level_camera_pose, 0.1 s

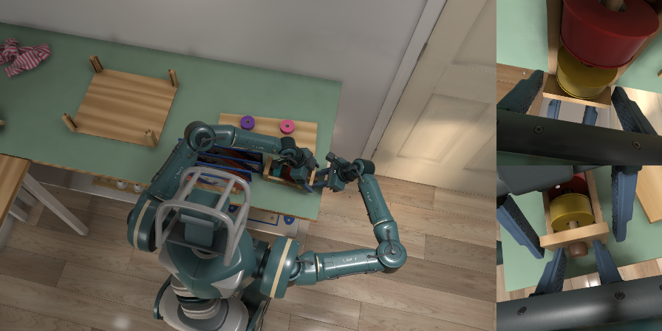R 212 1558 684, -61 78 16, 27 1 96, 36. L 193 1554 690, 48 86 -14, 27 0 96, 91. Base. Camera 1601, -2 90 43, 100 3 0
R553889421439578516527501596036 L548889422548586486527500596091 B500500500

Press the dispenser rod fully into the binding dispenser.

R553889421439577516527501596039 L548889422548586486526500596093
